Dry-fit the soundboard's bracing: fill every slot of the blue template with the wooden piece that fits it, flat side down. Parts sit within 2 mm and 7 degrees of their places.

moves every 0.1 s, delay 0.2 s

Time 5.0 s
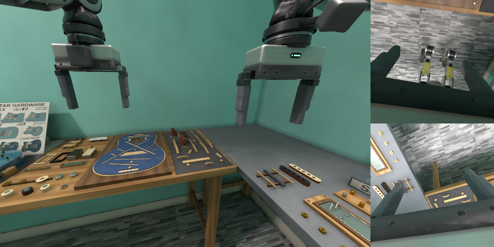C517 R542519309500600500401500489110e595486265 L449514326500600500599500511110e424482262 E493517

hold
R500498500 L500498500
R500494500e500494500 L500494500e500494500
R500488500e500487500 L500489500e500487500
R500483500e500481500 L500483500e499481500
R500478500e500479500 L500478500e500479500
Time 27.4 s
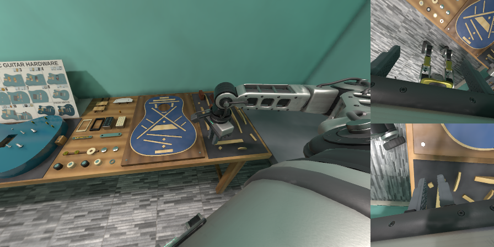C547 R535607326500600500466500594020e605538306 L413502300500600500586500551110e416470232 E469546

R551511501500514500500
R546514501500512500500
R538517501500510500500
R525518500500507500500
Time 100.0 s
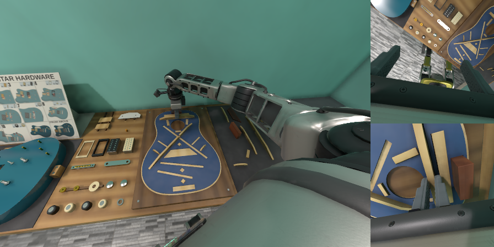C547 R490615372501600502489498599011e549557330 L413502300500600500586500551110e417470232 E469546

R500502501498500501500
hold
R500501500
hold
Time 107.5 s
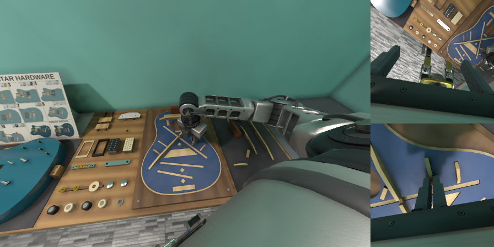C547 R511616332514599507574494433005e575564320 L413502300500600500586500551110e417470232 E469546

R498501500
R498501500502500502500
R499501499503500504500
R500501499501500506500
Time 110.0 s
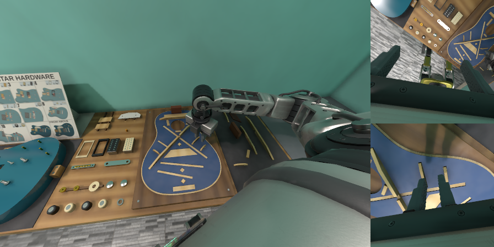C547 R521607330505600506577500436022e590555316 L413502300500600500586500551110e417470232 E469546

R549499490498493501500
R549502490498494501500
R549505490497494501500
R549509490497494501500
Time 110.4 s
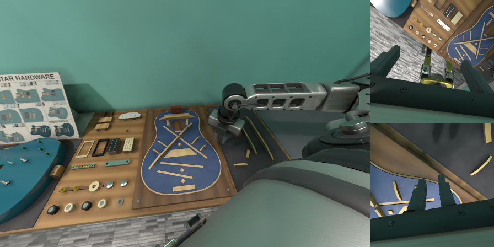C547 R545607325503600503584500445022e608534303 L413502300500600500586500551110e417470232 E469546

R548512490498494501500
R544515491499495501500
R537518493499495502500
R526520495499496501500
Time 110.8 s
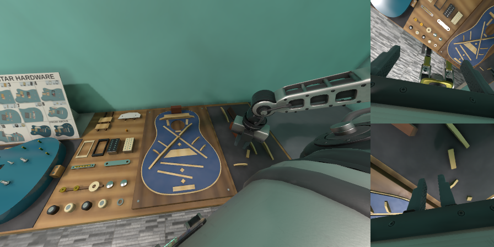C547 R562611321501600501588499452022e612513292 L413502300500600500586500551110e417470232 E469546

R515519497
R506514498
R502506500500500500500
hold
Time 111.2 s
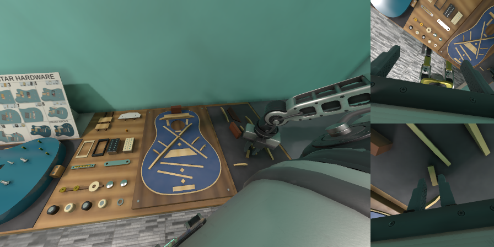C547 R570619319500600500589500455022e612512292 L413502300500600500586500551110e417470231 E469546

R500500500
hold
R500502500
R500505500
R500507500
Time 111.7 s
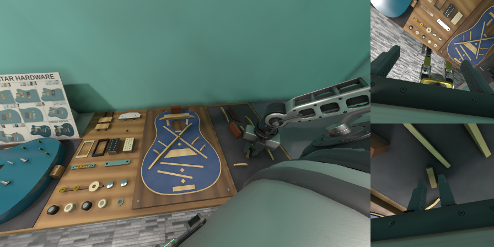C547 R570619319500600500589500455022e612512292 L413502300500600500586500551110e417470232 E469546

R500508500
R500506500
hold
hold
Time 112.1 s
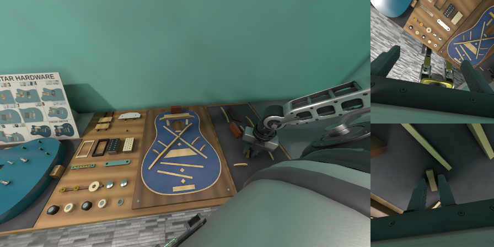C547 R570622319500600500589500455022e612515293 L413502300500600500586500551110e417470232 E469546

hold
hold
hold
R500499501
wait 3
R500500500500500500478
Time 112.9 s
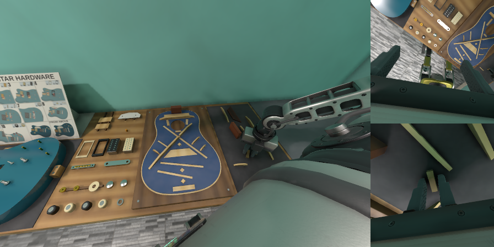C547 R570622320500600500589500455022e612515293 L413502300500600500586500551110e417470232 E469546

hold
hold
hold
R496494502500499500500
R490483506499498500500
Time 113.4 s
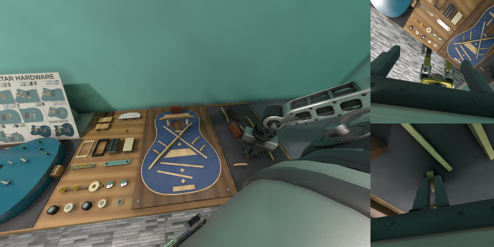C547 R570622320500600500589500455010e612515293 L413502300500600500586500551110e417470232 E469546

R480476513499496499500
R469476521499494498500
R460481527499493498500
R457485530499492498500
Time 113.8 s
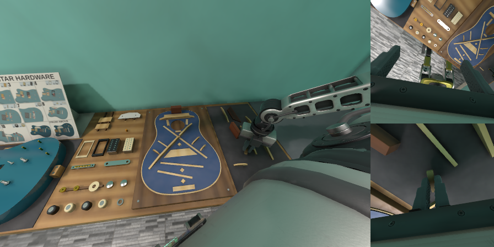C546 R564615324501600499591499459010e612518295 L413502300500600500586500551110e417470232 E469546

R456489530499492498500
R455491530499492498500e472555532
R455494530499492498500e463549533
R455495531499492498500
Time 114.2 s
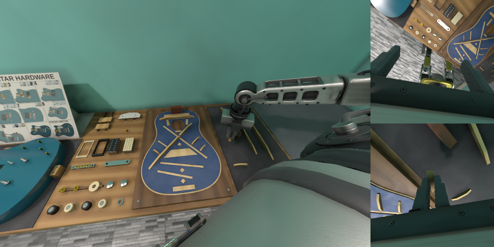C547 R546609336504600498595496470010e604540307 L413502300500600500586500551110e417470232 E469546

R455498530499492498500
R455500530499491498500
R455503530499491498500
R455505530498492498500
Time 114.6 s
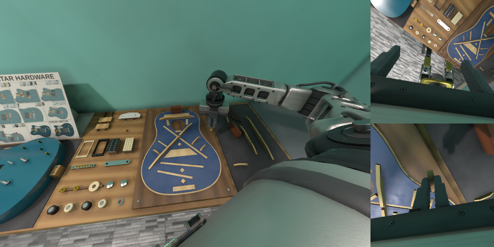C547 R524607351508600496598492483010e584555320 L413502300500600500586500551110e417470232 E469546

R458508528499493499500
R465512523499493499500
R476515517500495499500
R487517510
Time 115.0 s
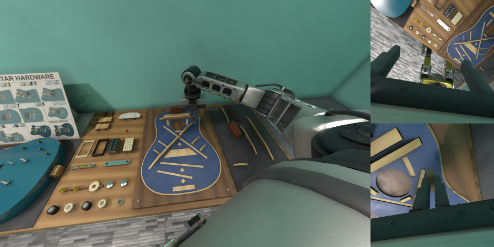C547 R508609362510599494599489493010e562559327 L413502300500600500586500551110e417470231 E469546

R495514504
R499507501
hold
hold
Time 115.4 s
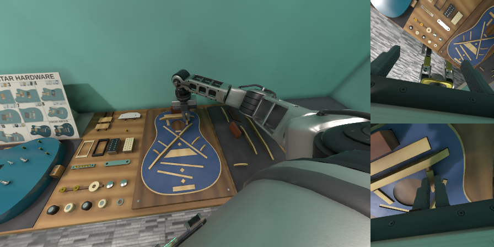C547 R503615365511599494599488496010e556561328 L413502300500600500586500551110e417470232 E469546

hold
R500503500
R500505500
R499504501500500501500
R498502502501499503500
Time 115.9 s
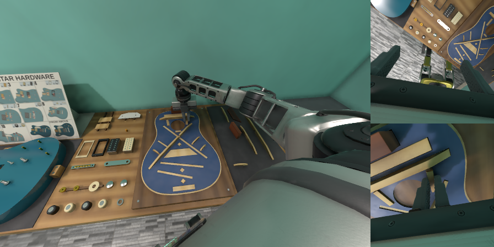C547 R503616365511599494599488496010e556561328 L413502300500600500586500551110e417470232 E469546

R499502502503499507500
R500503500505500510500
R500502500504500507500
R500501500502500503500
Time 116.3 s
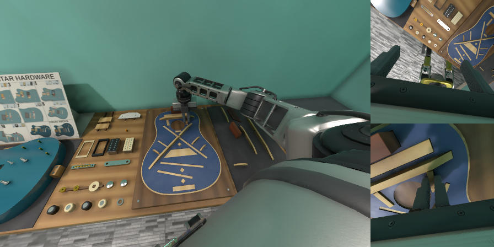C546 R503617366505600497600495497010e561562326 L413502300500600500586500551110e417470232 E469546

hold
hold
R500500500500500500515
hold
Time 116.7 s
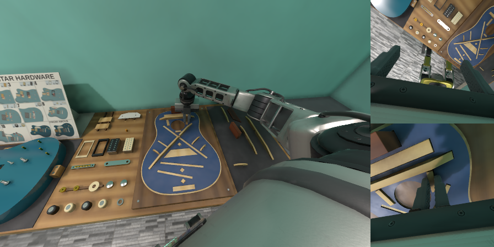C547 R503617366500600500600500497010e563562326 L413502300500600500586500551110e417470232 E469546

hold
hold
R501498501
R504487501
R511476503500499500500
